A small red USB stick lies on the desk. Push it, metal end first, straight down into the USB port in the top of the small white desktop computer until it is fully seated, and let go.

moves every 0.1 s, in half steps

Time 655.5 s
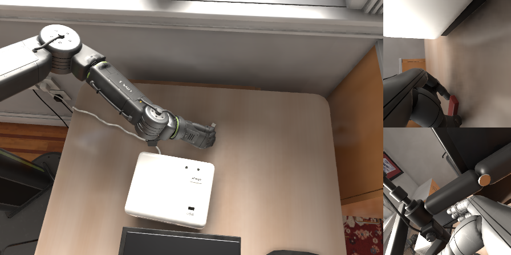C568 R380592195540529587588515454081t513490603i518589604m503590605r489590602l476588586e287629157 L507693322543574551423500564015t513480605i513441606m505464562r492466555l482467550e414639359

Lt500495500i500505500
L496500497t500495500i500506500
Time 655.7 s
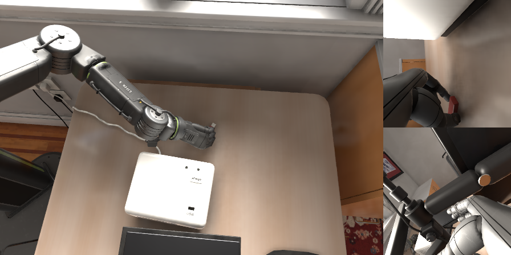C568 R380592195540529587588515454081t513490603i518589604m503590605r489590602l476588586e287629157 L507693322543574551423500564011t512478605i513444606m505464562r492466555l482467550e414639359

L497500499t500496500i500506500
Lt500496500i500506500
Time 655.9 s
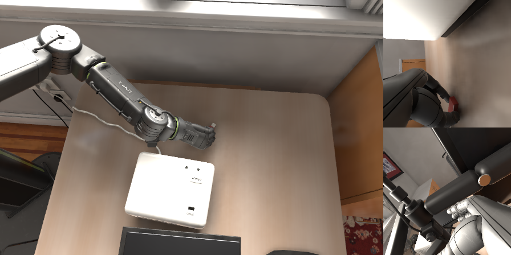C568 R380592194540529587588515454081t513490603i518589604m503590605r489590602l476588586e287629157 L507693322543574551423500564008t512476605i513446606m505464562r492466555l482467550e414639359

Lt500495500i501507500
Lt501496499i501506498
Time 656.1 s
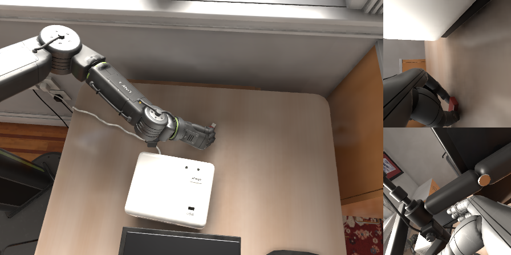C568 R380592194540528587588515454081t513490603i518589604m503590605r489590602l476588586e287629157 L507693322543574551423500564007t512475605i513447607m505464562r492466555l482467550e414639359

Lt501491497i502511496m500500498r500500498l500500499
Lt502486495i503516494m500500497l500500498
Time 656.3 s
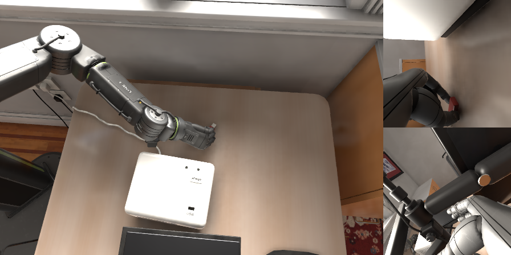C568 R380592194540529587588515454081t513490603i518589604m503590605r489590602l476588586e287629157 L507693322543574551423500564006t512475605i513448606m505463561r492466554l482467549e414639359

Lt502485495i503516494r500500497l501500498
Lt502484495m500500497l501500498
